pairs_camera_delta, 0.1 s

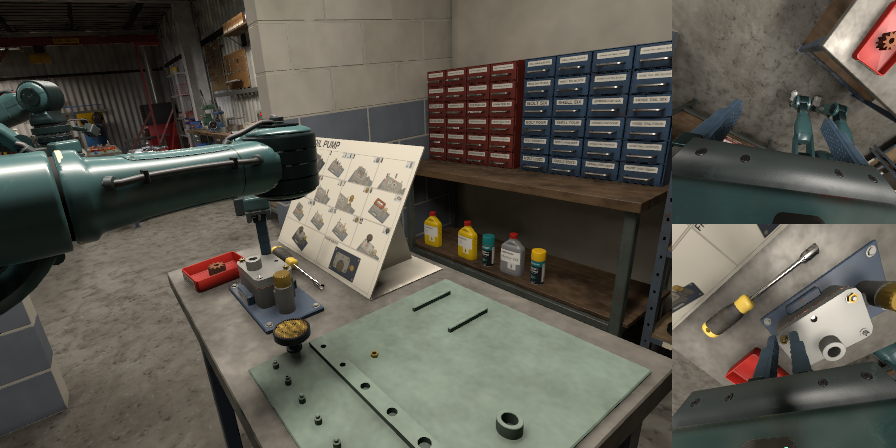R -148 47 813, 11 94 33, 19 31 -93, 17. L -566 -57 842, 10 94 32, 81 11 -57, 110. Base. Camera 376, -10 -94 -33

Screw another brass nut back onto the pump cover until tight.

R: position x=+0 y=+0 z=+0 rotation rx=-3.5 ry=-29.1 rz=-10.2 | L: position x=+0 y=+0 z=+0
